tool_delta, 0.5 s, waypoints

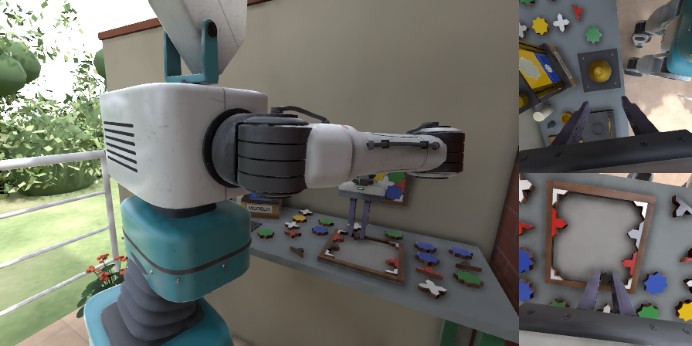R 318 355 732, 0 100 0, -86 0 50, 23. L -149 200 851, 0 100 0, -48 0 -88, 70. Base. Camera 390, 0 22 98, 100 -2 0

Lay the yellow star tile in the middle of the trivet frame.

R479566488499493471549 L500500500500500500500 B500500500
